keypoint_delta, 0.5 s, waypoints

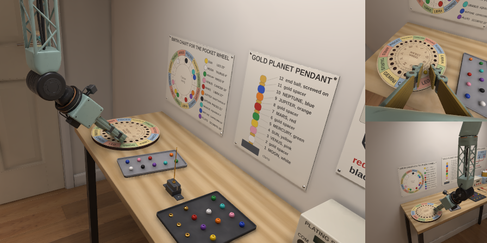R -201 524 1009, 50 71 50, 70 0 -71, 23. Base. Camera 564, 3 41 91, 100 -8 0

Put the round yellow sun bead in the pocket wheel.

R504473490501500500501500499 B500500500
